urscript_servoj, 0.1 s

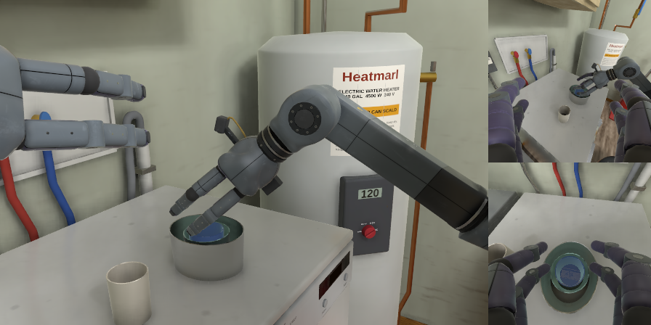R joints 0 21 1 125 -155 74 -89, 646 -180 109, 73 16 -67, 21 -98 0, 75, tips 22 -47 176, 22 47 176, -22 47 176, -22 -47 176. L joints 7 31 10 121 -92 74 -124, 566 122 325, 46 -84 -30, -86 -51 9, 151, tips 22 88 176, 22 -88 176, -22 -88 176, -22 88 176. Torso joints 653. Camera 180 341 405, 55 -78 -29, -82 -57 -3
servoj([0.0007, 0.3629, 0.0165, 2.1755, -2.7124, 1.2997, -1.5598]) # right
rq_move(129) # right
set_thumb([0.022, -0.047, 0.176]) # right
set_index([0.022, 0.047, 0.176]) # right
set_middle([-0.022, 0.047, 0.176]) # right
set_ring([-0.022, -0.047, 0.176]) # right
servoj([0.1287, 0.5356, 0.1804, 2.1134, -1.5989, 1.2937, -2.1581]) # left
rq_move(0) # left
set_thumb([0.022, 0.088, 0.176]) # left
set_index([0.022, -0.088, 0.176]) # left
set_middle([-0.022, -0.088, 0.176]) # left
set_ring([-0.022, 0.088, 0.176]) # left
set_torso([0.653])

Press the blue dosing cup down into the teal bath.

servoj([0.0921, 0.3737, 0.0103, 2.1819, -2.6943, 1.3906, -1.5351]) # right
rq_move(98) # right
set_thumb([0.022, -0.056, 0.176]) # right
set_index([0.022, 0.057, 0.176]) # right
set_middle([-0.022, 0.056, 0.176]) # right
set_ring([-0.022, -0.057, 0.176]) # right
servoj([0.1289, 0.5355, 0.1796, 2.1124, -1.5992, 1.2934, -2.1588]) # left
